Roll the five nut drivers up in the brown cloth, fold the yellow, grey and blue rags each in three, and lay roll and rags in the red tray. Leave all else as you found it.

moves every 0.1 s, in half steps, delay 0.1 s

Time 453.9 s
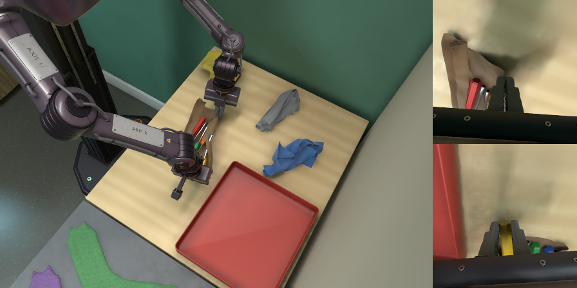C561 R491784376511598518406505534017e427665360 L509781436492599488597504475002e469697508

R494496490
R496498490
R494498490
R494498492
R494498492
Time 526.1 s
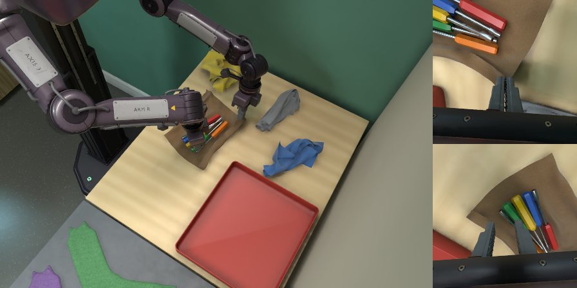C561 R490772402505600507476494597032e425673366 L527777431489598482553521582002e460698487

R498500482500530502500
R500500482502530502500
R500502484502530502500
R500502484500530502500
R500504484500530502500
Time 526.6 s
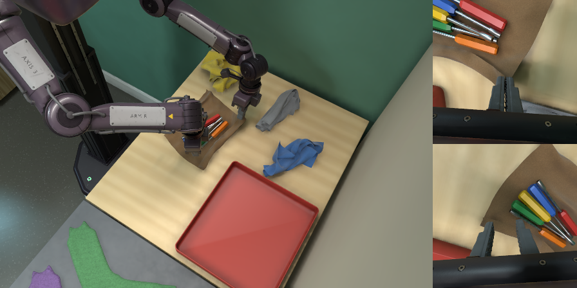C561 R490773397505600507505493600032e422675366 L527777431489598482553521582002e460698487

R502504486500530502500
R500506488500530502500e508500506
R502508488502530502500
R504508486502530502500
R504510488500530502500
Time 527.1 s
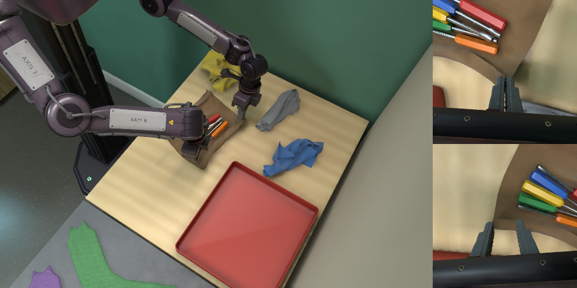C561 R491775393504600507533492594032e422676367 L527777431489598482553521582002e460698487

R504510490500528502500
R506510492500526502500
R506508494500522502500
R504506496500518500500
R500504498500510500500
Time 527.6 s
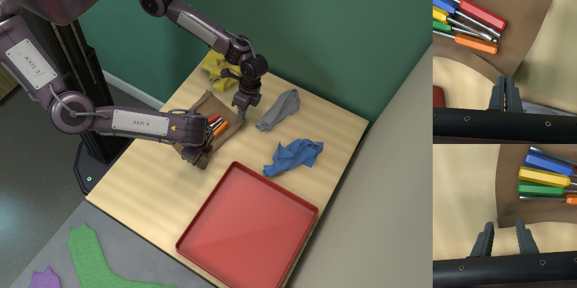C561 R493778390504600506555493583032e423677370 L527777431489598482553521582002e460698487

R498500500500504500500
hold
hold
hold
R496502500500498500500
R496506498498496502500
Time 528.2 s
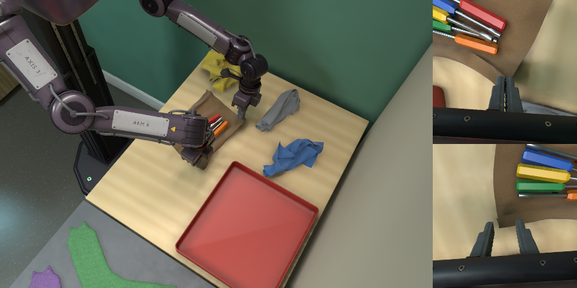C561 R493778390504600506558493581032e423678370 L527777431489598482553521582002e460698487

R496510498496492502500
R498514498494490502500
R496516498494490504500
R496514500494490504500
R496514498494492502500
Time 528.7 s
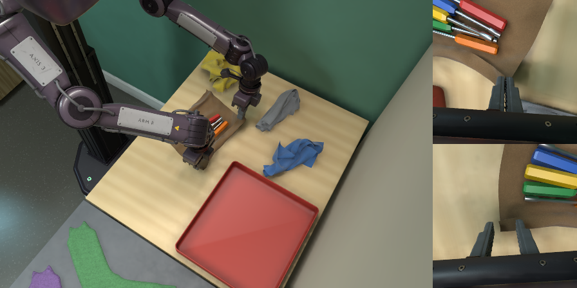C561 R493782389500600502551498586032e426678374 L527777431489598482553521582002e460698487

R498514500
R498514500
R498514502
R496512500
R496508500
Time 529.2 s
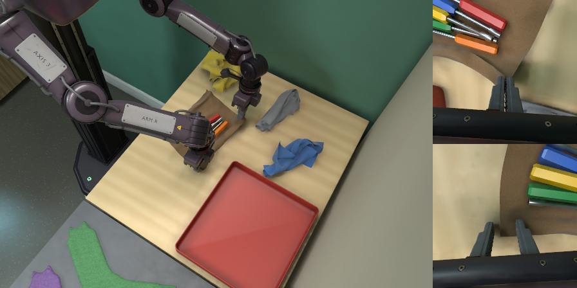C561 R493787389500600500549500587032e429678377 L527777431489598482553521582002e460698487

R498504502
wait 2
R496498500500500500497
hold
R498498502500500500491
hold
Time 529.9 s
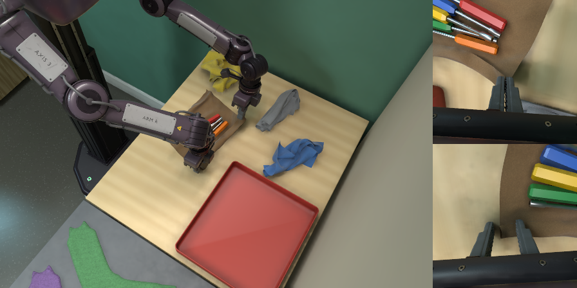C561 R493788389500600500549500587032e429678378 L527777431489598482553521582002e460698487

R498498504500500500494
R500498504
R500498504500500500493
R500498504
R498498504500500500496
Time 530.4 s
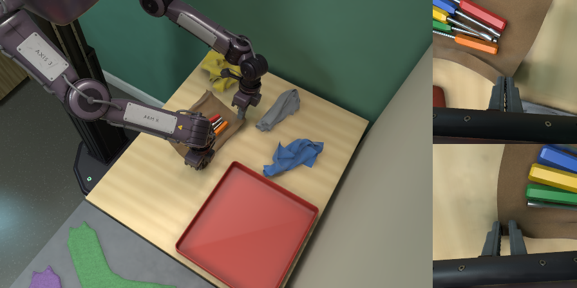C561 R493788390500600500549500587011e430678379 L527777431489598482553521582002e460698487

R498498504
hold
R498500502
hold
R498500502500500500490
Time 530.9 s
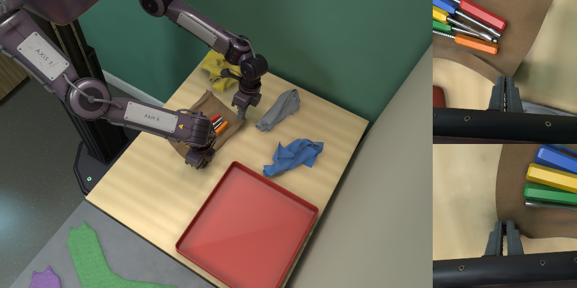C561 R494787390500600500549500587006e430678380 L527777431489598482553521582002e460698487

hold
hold
R494504500 L498498500
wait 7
R494502500
R494498500
